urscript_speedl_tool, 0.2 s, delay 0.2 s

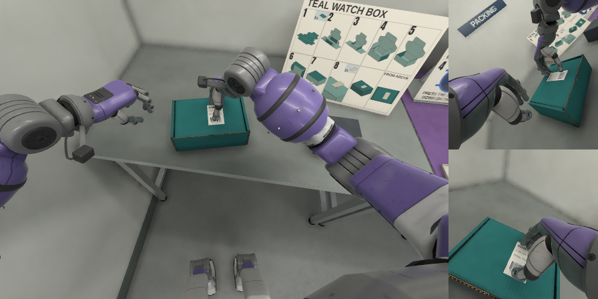R -31 429 390, -24 96 -10, -12 7 99, 52, tips 15 14 124, 21 79 126, 3 81 127, -13 81 122. L -208 364 314, 12 92 38, -55 38 -75, 18, tips 15 -30 124, 23 -64 125, 7 -63 126, -10 -40 66. Base. Head -6 60. Camera 1388, 0 87 50, 100 0 0

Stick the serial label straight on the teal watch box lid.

speedl(in_tool([0.000, 0.000, 0.000, 0.00, 0.00, 0.00]), a=5) # right
rq_move(121) # right
set_thumb([0.000, 0.000, 0.000]) # right
set_index([0.000, 0.000, 0.000]) # right
set_middle([-0.001, -0.005, -0.001]) # right
set_ring([0.000, 0.000, 0.000]) # right
speedl(in_tool([0.000, 0.000, 0.000, 0.00, 0.00, 0.00]), a=5) # left
rq_move(207) # left
set_thumb([0.000, 0.000, 0.000]) # left
set_index([0.000, 0.000, 0.000]) # left
set_middle([0.000, 0.000, 0.000]) # left
set_ring([0.000, 0.000, 0.000]) # left
set_base([0.000, 0.000, 0.00])
set_head([0.00, 0.00])
